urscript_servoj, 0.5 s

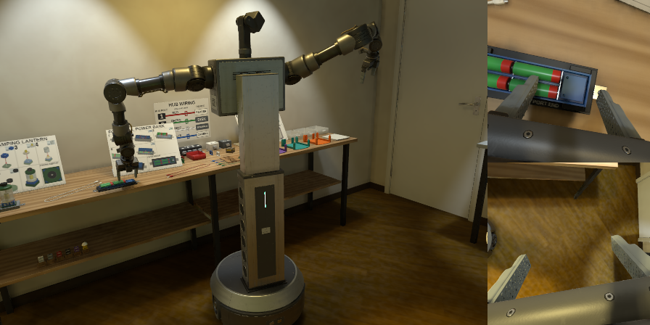R joints 56 139 -59 89 -69 33 -146, 104 -778 511, 41 -14 -90, 36 -88 30, 110. L joints 47 89 -125 97 17 -14 -80, 263 649 45, 46 11 -88, 23 -97 0, 80. Torso joints 877. Base. Camera -1634 553 623, 92 -28 -28, -31 -95 -4
servoj([0.9812, 2.4190, -1.0382, 1.5589, -1.2042, 0.5737, -2.5463]) # right
rq_move(0) # right
servoj([0.8193, 1.5451, -2.1892, 1.6892, 0.2891, -0.2520, -1.3880]) # left
rq_move(70) # left
set_torso([0.877])
set_base([0.000, 0.000, 0.0000])

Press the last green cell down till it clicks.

servoj([0.9840, 2.4280, -1.0278, 1.5803, -1.2073, 0.5687, -2.5321]) # right
servoj([0.7847, 1.4907, -2.2055, 1.6262, 0.3337, -0.2394, -1.3550]) # left
set_base([0.000, 0.000, 0.0001])
